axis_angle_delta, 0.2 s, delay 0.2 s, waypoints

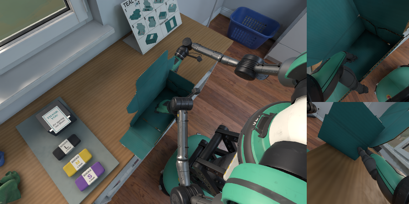R 517 -174 777, 2 34 -94, 3 94 34, 29, tips 57 103 75, 27 142 98, 4 153 102, -18 145 97, -40 123 85. L 364 17 813, -29 4 -96, -94 16 29, 96, tips 15 10 123, 21 -104 125, 4 -104 125, -12 -107 122, -28 -105 102. Base. Camera 248 317 1545, 27 -37 -89, -77 -64 3

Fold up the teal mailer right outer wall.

right position: 0.2 0.1 -0.1; rotation: 0.13 0.54 0.83 0.6; gripper: 3.2; thumb: -0.1 0.1 -0.1; index: 0.3 0.8 -1.0; middle: 0.0 0.0 0.0; ring: 0.1 -0.1 0.1; little: 0.0 -0.2 0.2
left position: -0.4 0.1 -1.7; rotation: 0.04 0.97 -0.25 3.0; gripper: 9.6; thumb: 0.0 -0.3 0.1; index: 0.0 -0.2 -0.1; middle: 0.4 -1.9 -0.3; ring: 0.0 0.0 0.0; little: 0.0 0.1 0.0
base: 0.0 0.0 0.0
